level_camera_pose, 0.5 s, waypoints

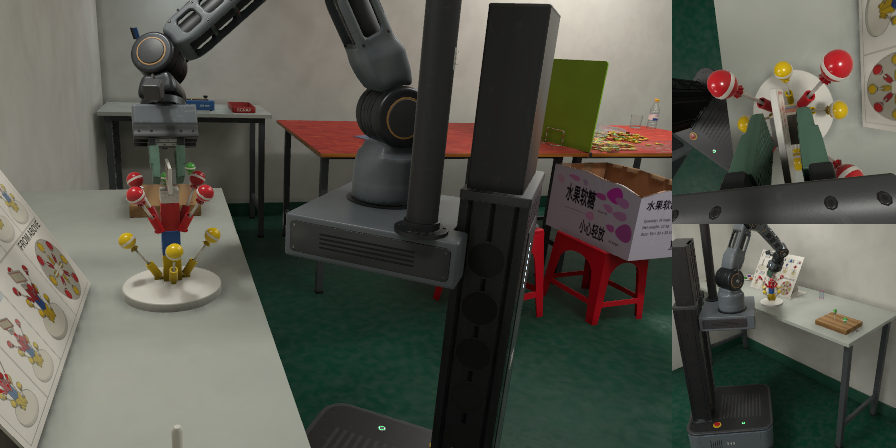R -250 195 847, 17 87 -47, -94 0 -34, 24. Base. Camera 394, 1 30 95, 100 -5 0
R438549462517587453406500466024 B500500500

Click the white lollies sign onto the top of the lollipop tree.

R437537467514587453406497466060
